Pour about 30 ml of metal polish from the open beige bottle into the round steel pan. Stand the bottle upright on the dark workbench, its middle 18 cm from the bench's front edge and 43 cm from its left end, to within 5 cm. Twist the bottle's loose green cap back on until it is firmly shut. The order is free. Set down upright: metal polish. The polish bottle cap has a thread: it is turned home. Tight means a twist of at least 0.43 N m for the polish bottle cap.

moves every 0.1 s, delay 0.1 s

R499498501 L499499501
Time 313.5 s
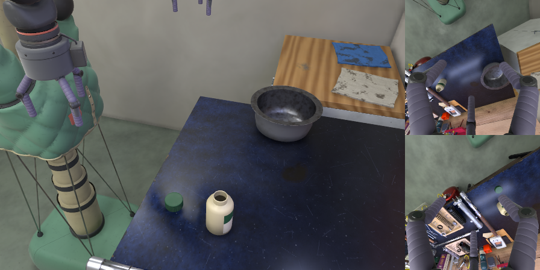C540 R434593376500600500527500596102e356510410 L494582490500600500527500596102e421512538

R501501501500503499500
R506506500501507497500
R512513499502513495500
R519519498503519492500
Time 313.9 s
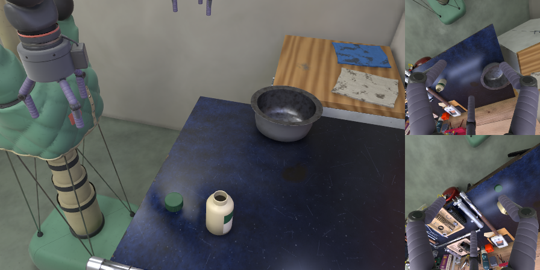C540 R435594376502600501532499595102e356510410 L494582490500600500527500596102e421512538

R525525497504526490500
R531531496506533487500
R535535496509537486500
R537537495511538486500
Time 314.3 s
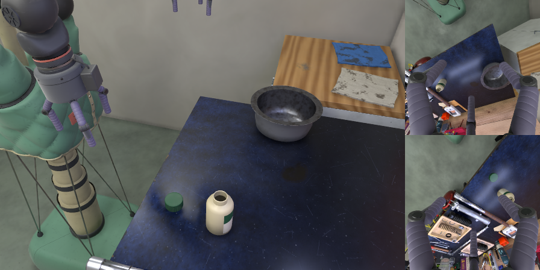C540 R446606374517598505564486576102e361514406 L494582490500600500527500596102e421512538

R538538495513538486500
R538537494514538486500
R538537495516537487500
R537537494517536487500
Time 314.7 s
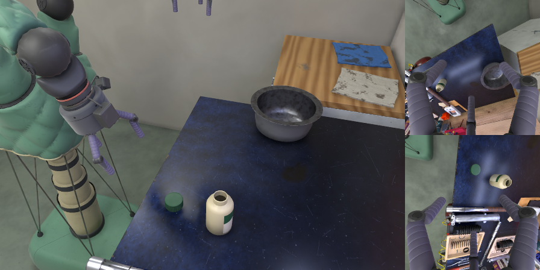C540 R458618372532594509584467542102e367518402 L494582490500600500527500596102e421512538

R537537495519535487500
R537537494521535487500
R538537495523534488500
R537537494525533489500
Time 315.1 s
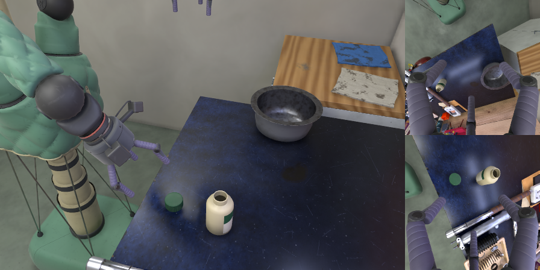C540 R471631370550586513587450495102e375527396 L494582490500600500527500596102e421512538

R537538496526532489500
R537539496527531489500 L499498502
R535539500525527490500
R531536502523522492500
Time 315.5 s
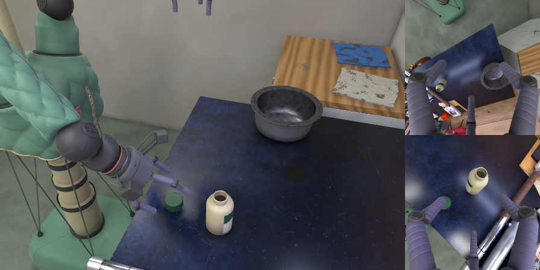C540 R486647369566573517567452444102e386544389 L494582490500600500527500596102e421512538

R524530504518517493500
R518523505514513495500
R512514504509508496500
R506506503
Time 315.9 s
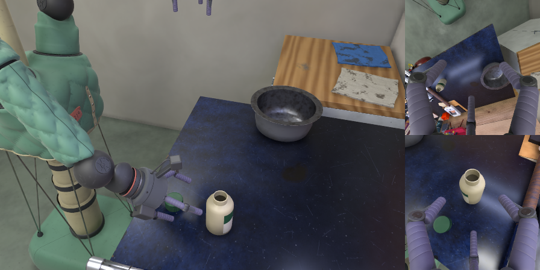C540 R492656370573566518554461426102e391554387 L494582490500600500527500596102e421512538

hold
hold
hold
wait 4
R499498502
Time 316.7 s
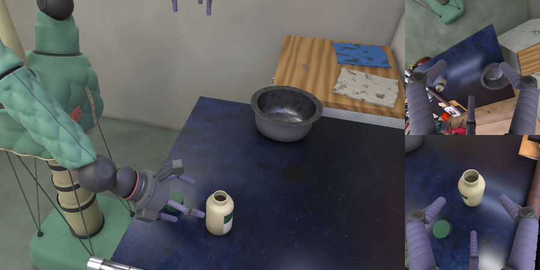C540 R494657370574564519552462424102e392556387 L494582490500600500527500596102e421512538

R498497503
hold
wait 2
R507504503
R515511505
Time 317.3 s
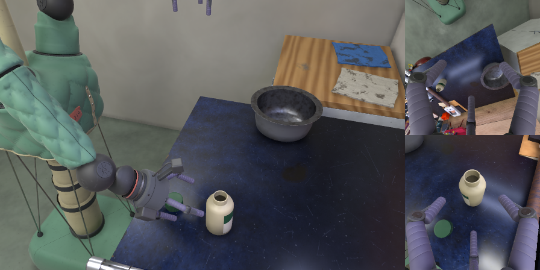C540 R493657370574564519552462424102e392556387 L494582490500600500527500596102e421512538

R523519508
R527522508
R525521508
R521517506
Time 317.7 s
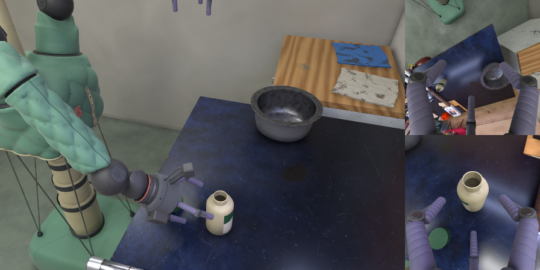C540 R501664372574565519553462424102e399565388 L494582490500600500527500596102e421512538

R516512505
R511508504
R506504503
hold
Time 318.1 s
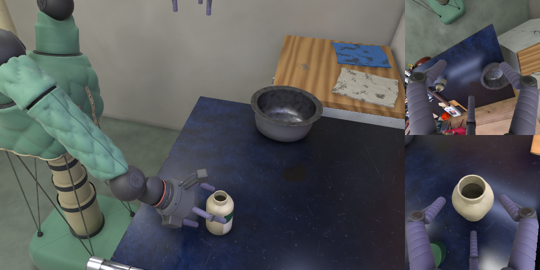C540 R507669374574564519553462424102e403570389 L494582490500600500527500596102e420512538

hold
R499498501500500500471
hold
L499499501
